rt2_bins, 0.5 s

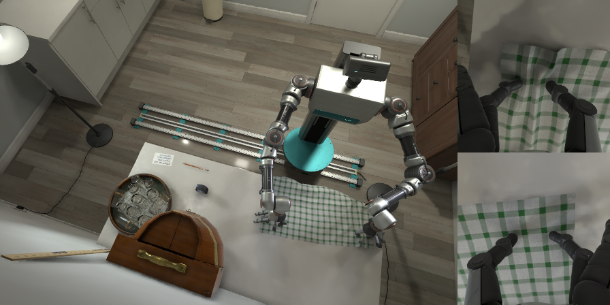R 806 -188 799, 26 2 -97, 8 -100 0, 50, tips 0 -35 145, 23 103 129, 0 32 147, -23 103 129. L 725 298 798, 21 4 -98, 21 -98 0, 36, tips 0 29 145, 23 -99 132, 0 -26 146, -23 -101 131. Base. Camera 1069 -324 2272, -37 -15 -92, -31 95 -3

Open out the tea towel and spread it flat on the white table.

0 128 128 128 128 128 128 167 128 134 127 128 126 130 128 121 126 128 128 129 128 128 128 128 128 128 131 128 130 128 128 126 127 128 124 128 128 128 128 128 128 128
